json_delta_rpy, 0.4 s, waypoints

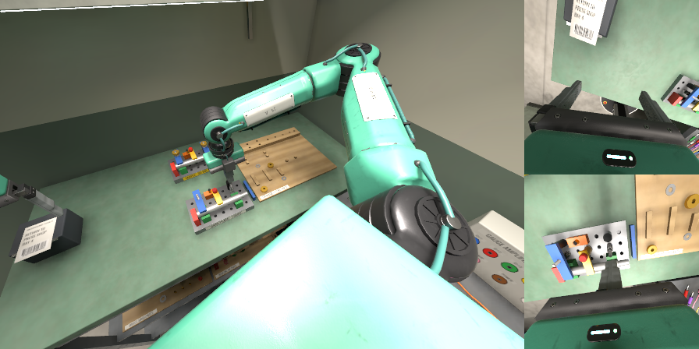R 481 -214 990, -1 -3 -100, -19 -98 4, 0. L 566 238 1093, 0 0 -100, 0 -100 0, 110. Base. Head -40 48. Camera 116 -50 1444, 51 -43 -75, -64 -77 0

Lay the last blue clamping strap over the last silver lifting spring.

{"right": {"position": {"x": -2.2, "y": -9.4, "z": 2.6}, "rotation": {"roll": 2.5, "pitch": 1.8, "yaw": -5.2}, "grip": 0.36}, "left": {"position": {"x": 0.0, "y": -0.1, "z": 0.0}}, "base": {"forward": 0.0, "left": 0.1, "turn_left": 0.0}}
